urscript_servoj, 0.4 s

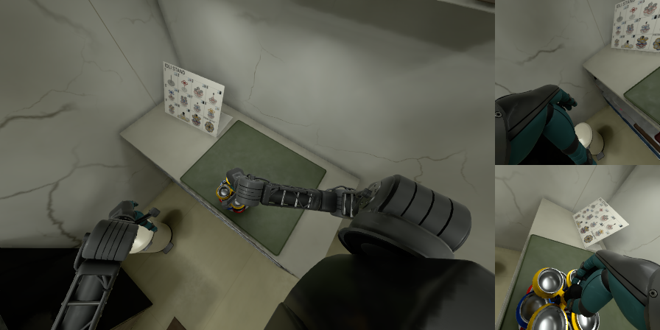R joints -8 26 -27 132 -12 -93 58, 395 -195 1012, 0 1 -100, 91 -42 -1, 25, tips 15 25 124, 23 65 125, 7 65 125, -10 43 55. L joints 49 37 -61 115 28 -87 63, 526 103 1107, 0 0 -100, -100 0 0, 96, tips 15 12 123, 21 -106 124, 4 -106 125, -13 -107 122. Torso joints 530. Base. Camera 201 -48 1674, 29 -35 -89, -76 -65 0
servoj([-0.1311, 0.4466, -0.4729, 2.3114, -0.2116, -1.6241, 1.0054]) # right
rq_move(189) # right
set_thumb([0.015, 0.025, 0.124]) # right
set_index([0.023, 0.065, 0.125]) # right
set_middle([0.007, 0.065, 0.125]) # right
set_ring([-0.010, 0.043, 0.055]) # right
servoj([0.8515, 0.6427, -1.0654, 2.0036, 0.4820, -1.5245, 1.0932]) # left
rq_move(0) # left
set_thumb([0.015, 0.012, 0.123]) # left
set_index([0.021, -0.106, 0.124]) # left
set_middle([0.004, -0.106, 0.125]) # left
set_ring([-0.013, -0.107, 0.122]) # left
set_torso([0.530])
set_base([0.000, 0.000, 0.0000])

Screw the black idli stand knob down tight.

servoj([-0.1381, 0.4995, -0.4589, 2.3261, -0.1324, -1.5596, 0.9230]) # right
rq_move(165) # right
set_thumb([0.015, 0.021, 0.124]) # right
set_index([0.024, 0.069, 0.125]) # right
set_middle([0.007, 0.070, 0.125]) # right
